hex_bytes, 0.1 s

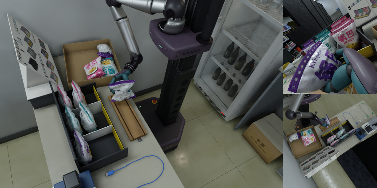R -39 921 769, 15 30 -94, -99 -1 -16, 70, tips 15 2 124, 21 89 126, 4 86 126, -12 84 122, -28 84 109. Base. Camera 1896, 6 77 63, 100 -8 0

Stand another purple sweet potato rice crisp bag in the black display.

7867E98577F583B8016DA800800800800800800800800800800800800800800800800800800
